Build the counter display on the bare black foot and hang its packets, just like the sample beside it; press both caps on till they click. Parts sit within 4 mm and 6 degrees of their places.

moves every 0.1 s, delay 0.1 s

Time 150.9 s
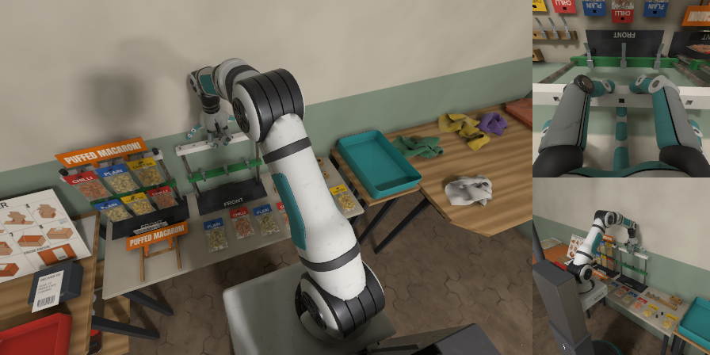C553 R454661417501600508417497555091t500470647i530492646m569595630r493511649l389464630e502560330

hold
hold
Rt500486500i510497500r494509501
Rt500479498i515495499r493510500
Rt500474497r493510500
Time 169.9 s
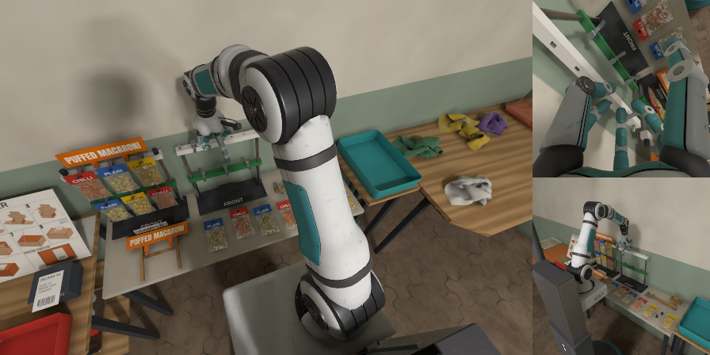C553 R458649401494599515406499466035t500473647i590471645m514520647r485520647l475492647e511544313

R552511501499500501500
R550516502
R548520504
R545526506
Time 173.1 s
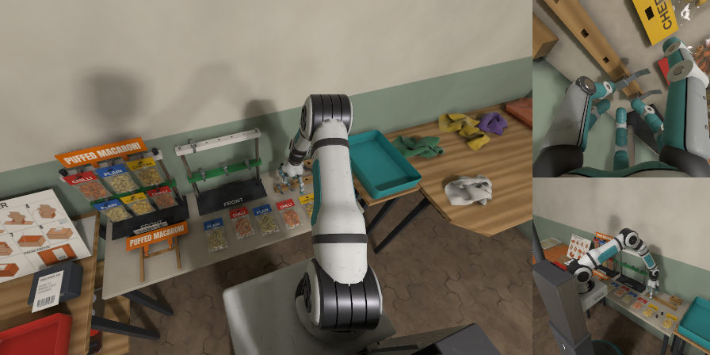C553 R527729424491599514406496465035t500473647i590471645m514520647r485520647l475492647e534585355

Rl413472482
Ri518494488l423475479
Ri511497492
Ri506498495l486495489
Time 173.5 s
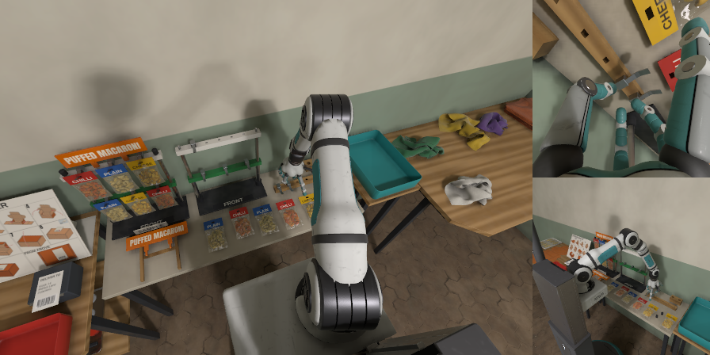C553 R527729424491599514406496465033t500475647i609465633m514520647r485520647l395466636e534585355

hold
hold
R500509500
R499519502
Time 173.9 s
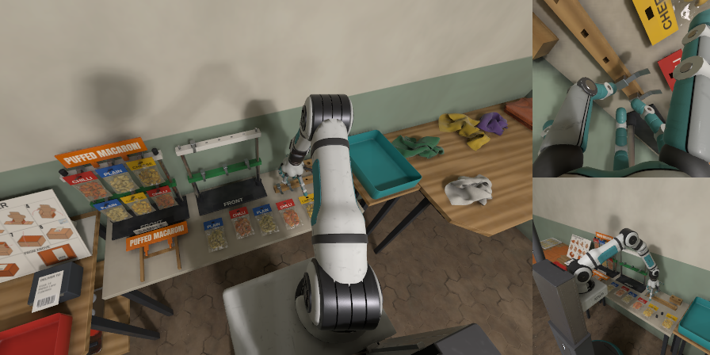C553 R527730424491599514406496465033t500475647i612464630m514520647r485520647l387463629e534585355

R499523502
R499520502
R500515500
R500510499
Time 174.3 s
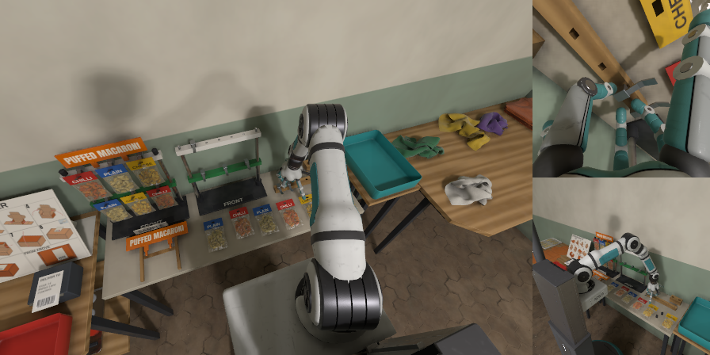C553 R527739425491599514406496465033t500475647i612464630m514520647r485520647l387463629e534593357

R500505499
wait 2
Rt500502500m499498500r501499500
Rt500506500m497495500r503496500
Rt500509500m495493500r505493500
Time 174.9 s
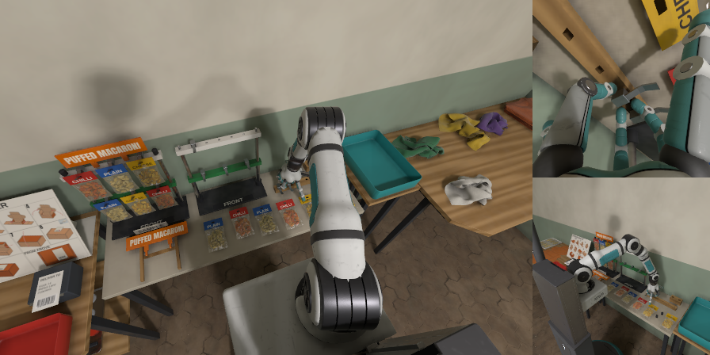C553 R527741425491599514406496465033t500476647i612464630m514520647r486520647l387463629e534596358

Rt500509500m496495500r507491500
Rm496495500r503496500
Rt500502499m499498499r501499499
Rt500519488i499500501m490486490r509487490l503501503
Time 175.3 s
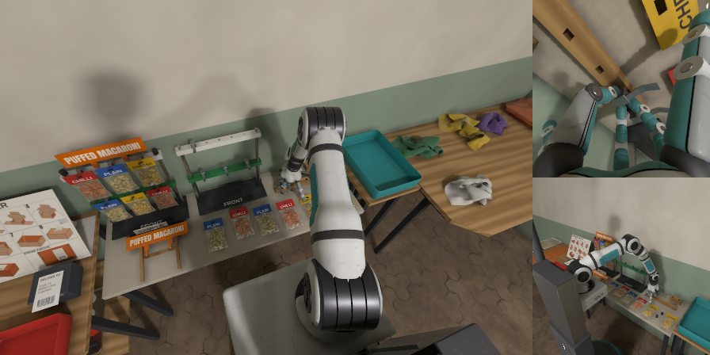C553 R527741425491599514406496465019t500483648i612464630m510514648r490514648l387463629e534596358

Rt500533474i496501503m483475478r517475479l506502505
Rt500538466i493502506m480471472r519471473
Rt500540462m481469470r518469471l506502505
Rt500540460i494502505m481468468r518468469l506502505
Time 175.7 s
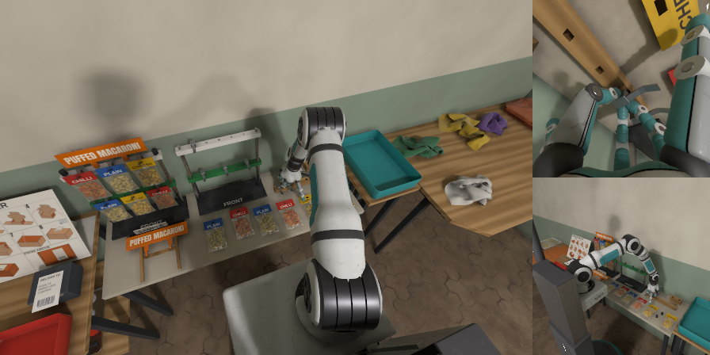C553 R527742425491599514406496465013t500486646i608465634m506513645r494513645l393465634e534596358

Rt500540460i494502505m482467468l506502505
Ri494502505l506502504
R500497499i495502504r517467469l506502504
R500490499i498501502l506502504
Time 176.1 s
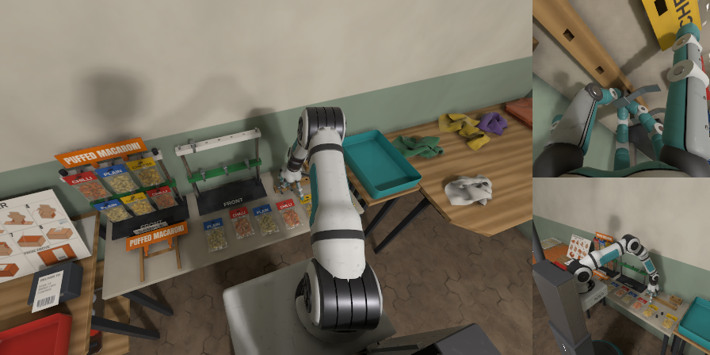C553 R527741425491599514406496465012t500486645i601467639m506512645r494513645l400467639e534595358

R500481499m483467468l507502504
R500477499
R501478498
R501483498m484466468r516467469l503501501
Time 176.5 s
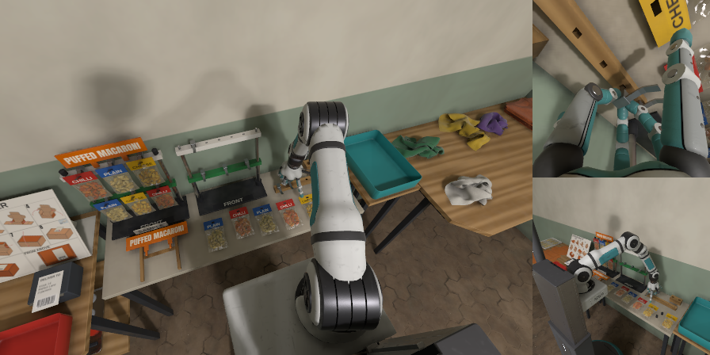C553 R527734425491599514406496465012t500486645i598468641m506512645r494512645l407469643e534588356

R501488499l503501501
R500494499r515467469l503501501
R500497499
hold
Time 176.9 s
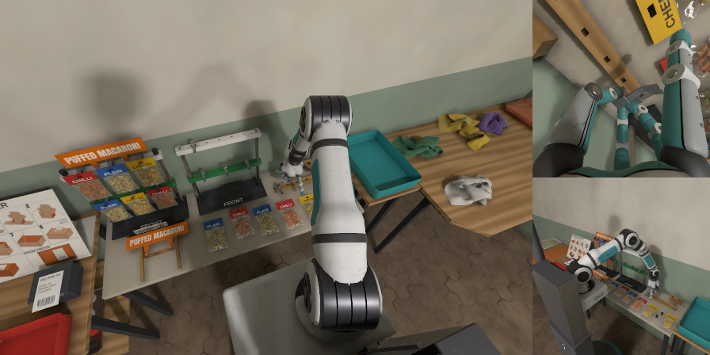C553 R527730424491599514406496465012t500485645i598468641m506512645r494512645l410471644e534586355

Rt500541460m485467469r514467470
Rl508503502
Rl514505504
Rl528509507
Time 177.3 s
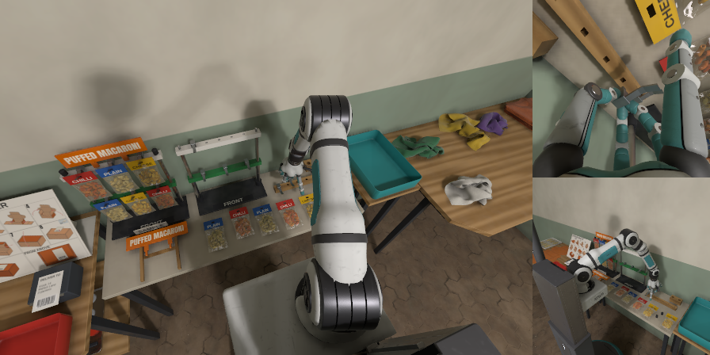C553 R527730424491599514406496465012t500485645i598468641m506512645r494512644l414472646e534586355

Rl529509505
Rl529509503
Rl528509499
Rt500541459l528509496
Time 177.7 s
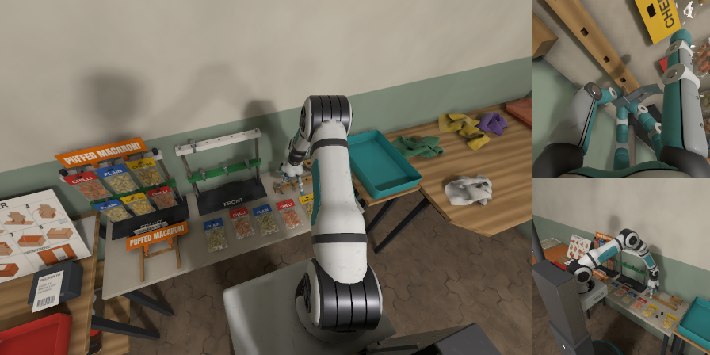C553 R527730424491599514406496465012t500485645i598468641m506512645r494512644l443481652e534586355

Rl524508495
hold
hold
R493488495
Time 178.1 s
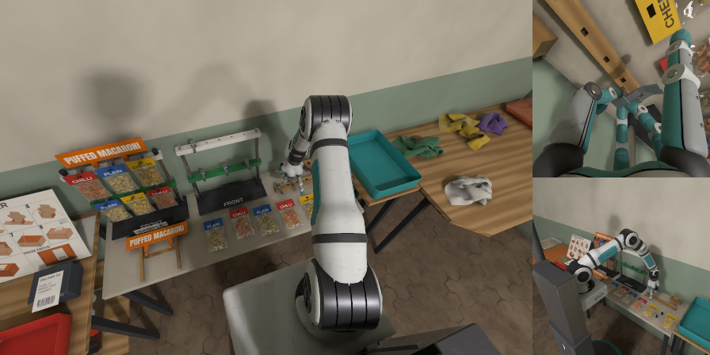C553 R527730424491599514406496465012t500485645i598468641m506511645r494511644l473491647e534586355

R485477489
R478467484
R474461481
R472457480500500499500
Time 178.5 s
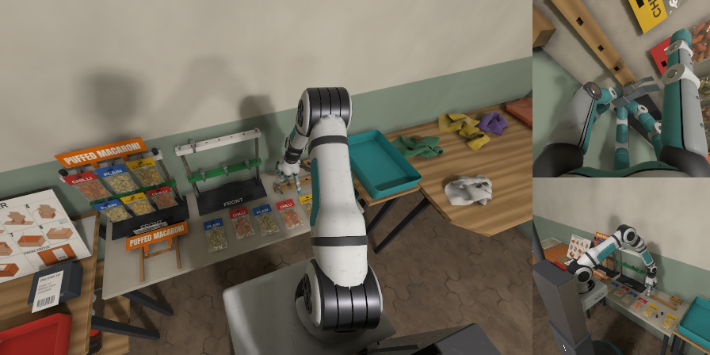C553 R520719419491599514406496466012t500485645i598468641m506511644r494511644l474491647e529573348

R471457480
R470457480
R471457480
R471456480
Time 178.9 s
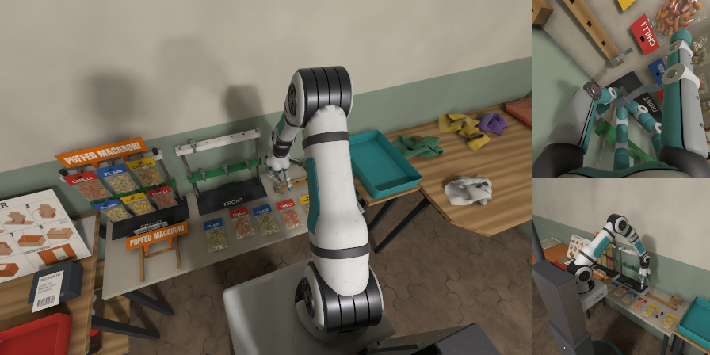C553 R508703412492599514406498466012t500485645i598468641m506511644r494511644l474491647e524562340

R471456479
R471457481500500499500
R470457483
R468457487
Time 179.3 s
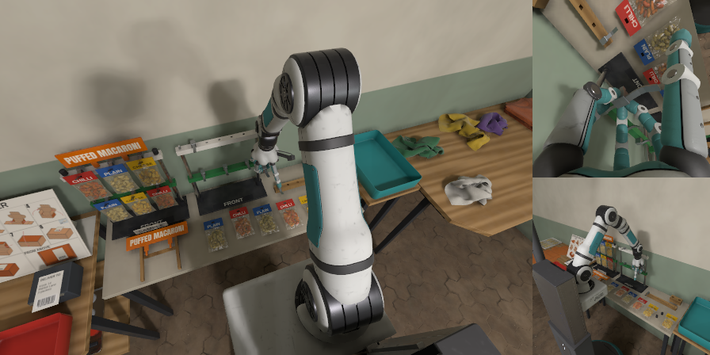C553 R494682402493599515406499466012t500485645i598468641m506511644r494511644l474491647e519547322

R467456493
R466457501
R464459507
R464462513
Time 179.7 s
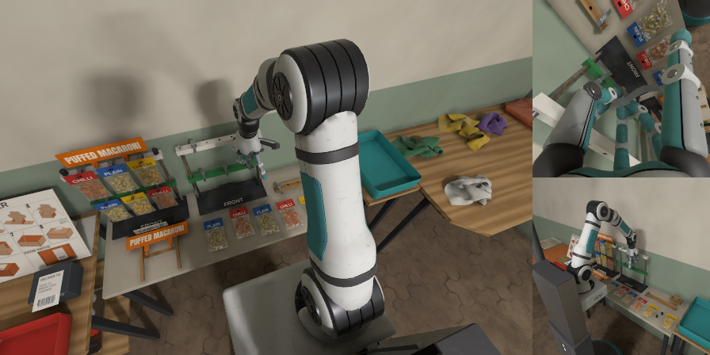C553 R479663401494599515406499466012t500485645i598468641m506511644r494511644l474491647e516543315

R464463518500500500500
R464465520
R466468521
R472479521500500500500
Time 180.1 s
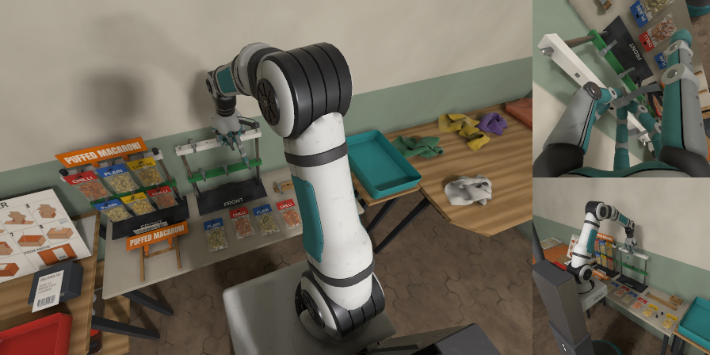C553 R464649407494599515406499466012t500485645i598468641m506511644r494511644l474491647e512545316

R479492518
R489503513
R496508508
R500506504
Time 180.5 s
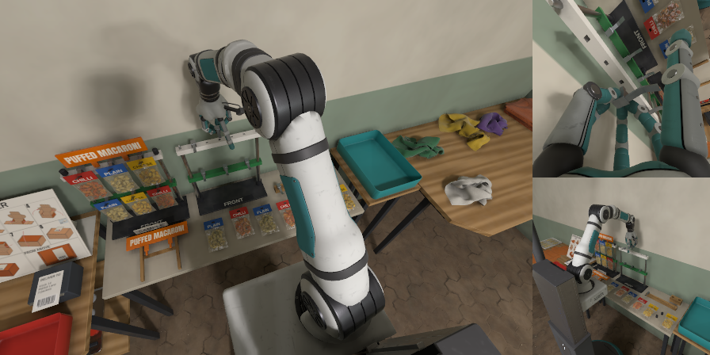C553 R454645415495599514406500466012t500485645i598468641m506511644r494511644l474491647e507551322

hold
R502499499
hold
hold
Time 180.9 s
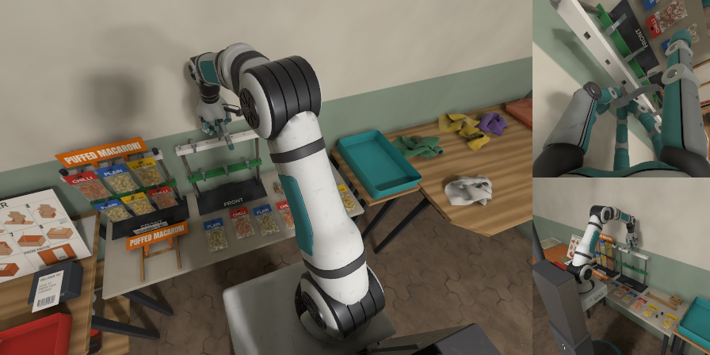C553 R454647416494599514406499466012t500485645i598468641m506511644r494511644l474491647e506552323

hold
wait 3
R502504499500499500500
R502509500
R501510500
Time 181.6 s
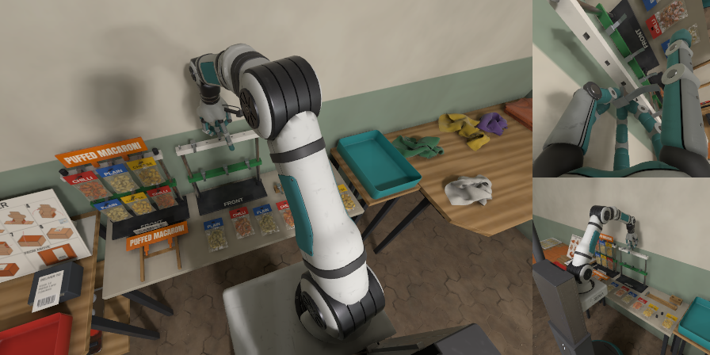C553 R454648416494599514406500465012t500485645i598468641m506511644r494511644l474491647e506552324

R501508499
R502505499
R502504499
hold
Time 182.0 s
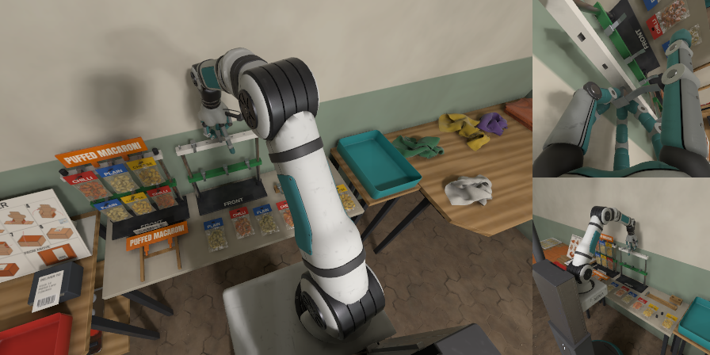C553 R454652416494599514406500465012t500485645i598468641m506511644r494511644l474491647e506553325

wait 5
R502499499
hold
hold
R502502500
R502506500
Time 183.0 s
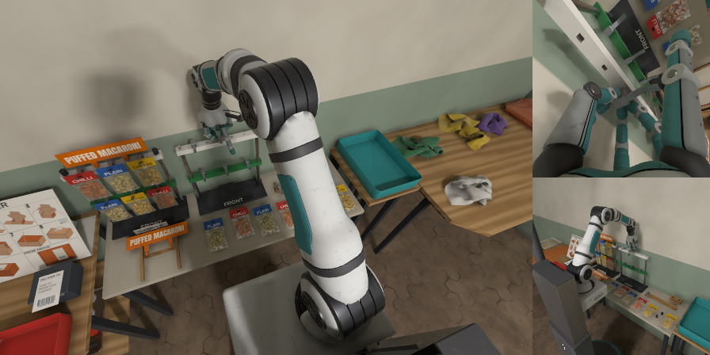C553 R454653416494599514406500465012t500485645i598468641m506511644r494511644l474491647e506553325

R502507499
R501505499
R501502499
hold
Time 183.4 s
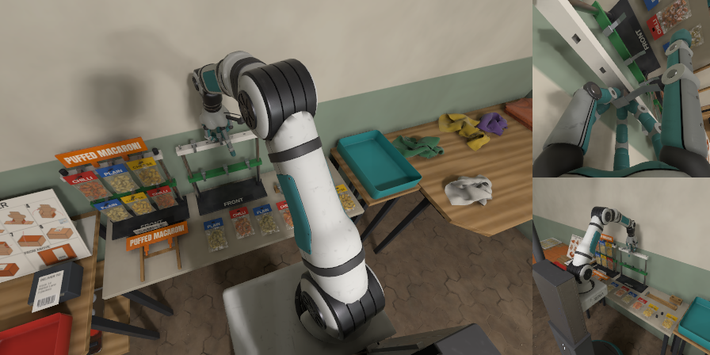C553 R454656416494599514406500465012t500485645i598468641m506511644r494511644l474491647e505554325

hold
hold
Rt500515487m501497495r499498495
Rt500485498m507510500r493510500
Rt500482496m507510499r492510499
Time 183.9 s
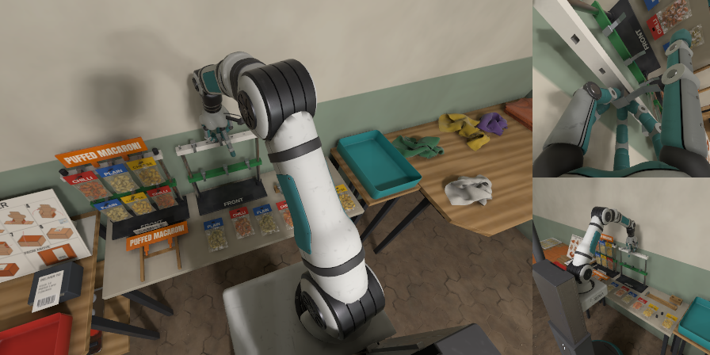C553 R454656416494599514406500465017t500484642i598468641m507514643r492514643l474491647e505554325

Rt500479498m508509499r492509499
Rt500491503m507508501r493508501
Rt500503505m503502502r498502502
Rt500508505m500498503r500498503
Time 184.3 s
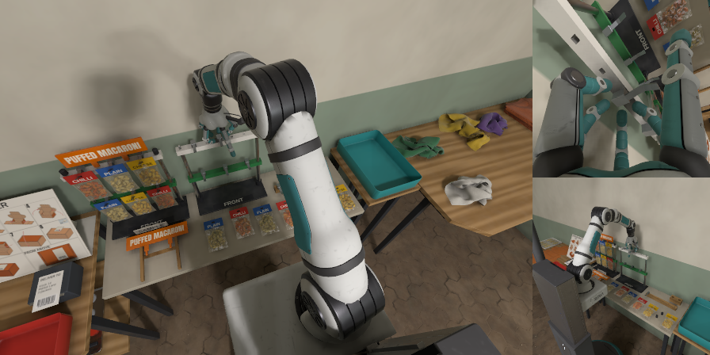C553 R454656416494599514406500465045t500465643i598468641m515523643r484523643l474491647e505554325

Rr502496502
Rr501497502
Rm499498501r501498501
hold
hold
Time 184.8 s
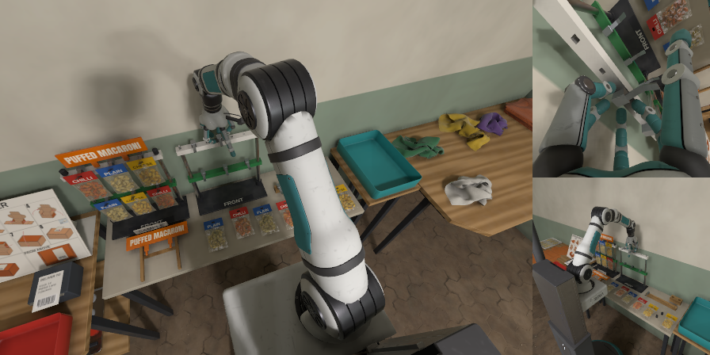C553 R454656416494599514406500465036t500473647i598468641m514520646r485520646l474491647e505554325

R503487496
R506476491
R514475480
R524482472
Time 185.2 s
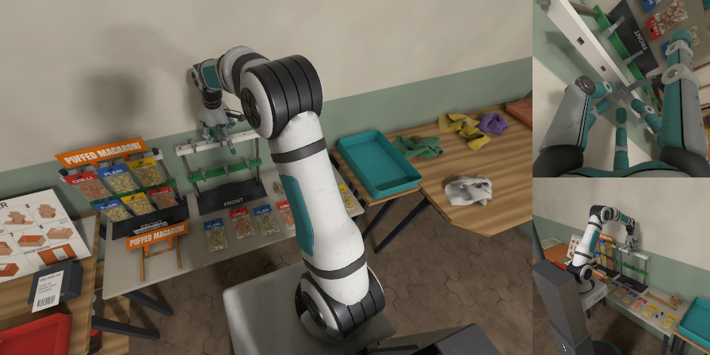C553 R457649412494599515406500465035t500473647i598468641m514520647r486520646l474491647e508549320

R536494472
R545505476
R548511478
R549513479499500501500
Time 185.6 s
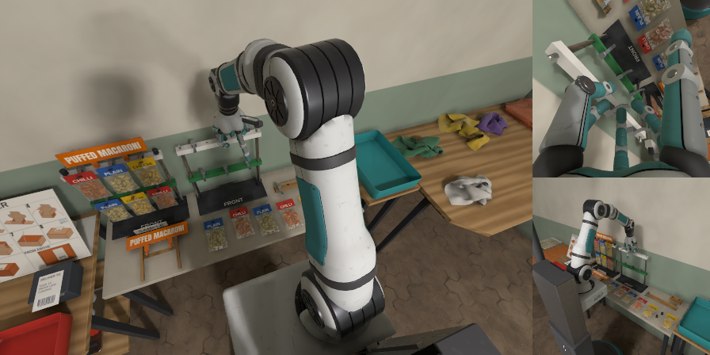C553 R472649402494599515406499465035t500473647i598468641m514520647r486520646l474491647e515542313

R547519483
R545526489
R539534496
R534540502
